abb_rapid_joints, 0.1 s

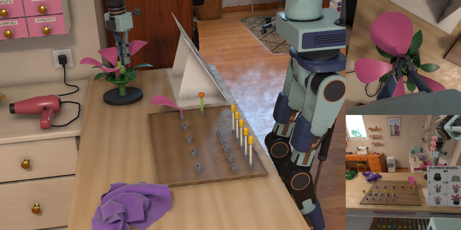R joints -7 76 -50 41 47 78 115, 700 -107 939, -4 -3 -100, -66 75 0, 12. Torso joints 438. Base. Camera 650 1708 1527, -6 -90 -42, -99 10 -7
MoveAbsJ [-7.3,76.1,-50.0,41.4,47.1,77.9,115.3], vmax, fine, tool0;
g_MoveTo 11.7;
Set_torso [438.5];
Set_base [0.0,0.0,0.0];

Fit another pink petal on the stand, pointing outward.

MoveAbsJ [-7.4,76.1,-49.9,42.1,47.1,77.4,114.8], vmax, fine, tool0;
g_MoveTo 0.0;
Set_base [-0.1,-0.1,0.0];
